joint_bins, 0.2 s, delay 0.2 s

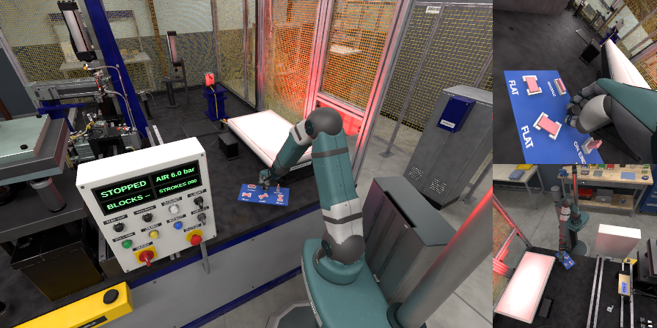R joints 74 25 124 -6 0, 213 -482 76, 0 0 -100, 27 -96 0, 8, tips 16 37 123, 26 61 125, 7 58 124. Torso joints 646. Base. Camera 357 414 871, -5 -81 -58, -100 7 -1

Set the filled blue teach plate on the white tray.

128 106 125 153 128 0 129 128 128 128 128 128 128 128 128 128 128 128 128
